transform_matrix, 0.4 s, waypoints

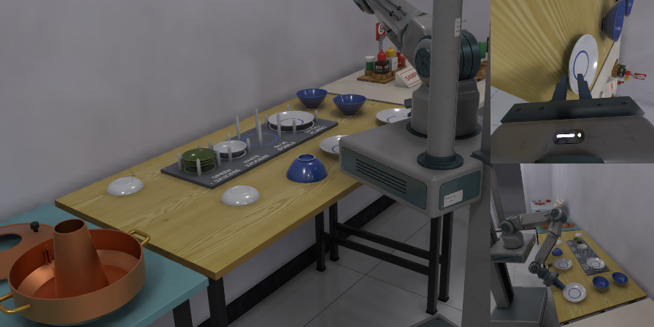R 458 -291 36, 78 -16 -60, 59 -12 80, 20. Base. Camera -896 1017 679, 82 -43 -38, -49 -87 -8
matrix: 0.199 0.591 0.782 0.458 0.980 -0.117 -0.161 -0.291 -0.004 0.798 -0.602 0.036; gripper: 0.020
base: 0.000 0.000 0.000

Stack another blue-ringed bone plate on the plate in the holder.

matrix: 0.201 0.590 0.782 0.473 0.980 -0.118 -0.163 -0.294 -0.004 0.799 -0.602 0.024
